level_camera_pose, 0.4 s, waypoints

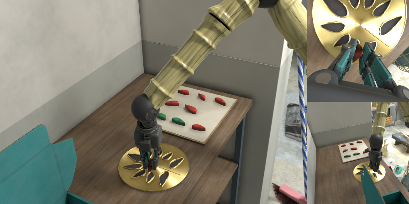R -53 818 915, 1 100 10, 97 1 -24, 18. Camera 896, -3 54 84, 100 6 0
R487704479501600510597501476018

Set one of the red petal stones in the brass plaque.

R486706479502600510597501476009
